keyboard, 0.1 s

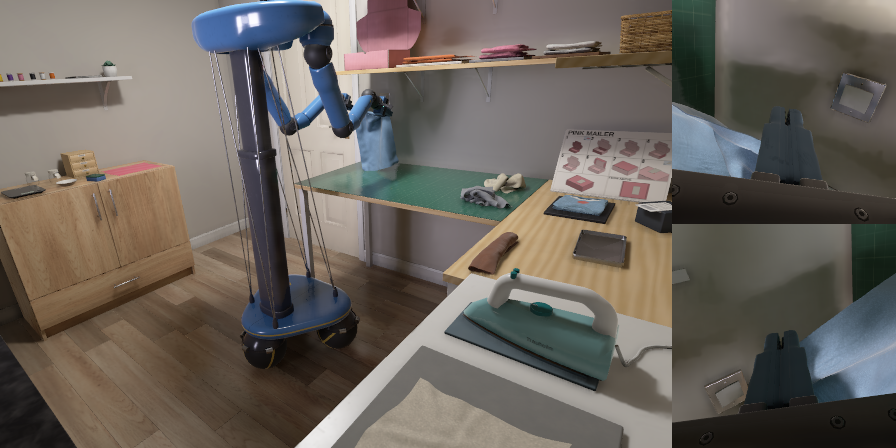R 288 238 2307, 57 48 67, -31 87 -37, 3. L 89 217 2450, 57 48 67, 31 -88 37, 2. Base. Camera 1380, -2 36 93, 100 6 0

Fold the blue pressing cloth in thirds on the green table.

R> a2 f14 s1 k1 j1 z3 L> a3 f12 s4 k1 j1 x2
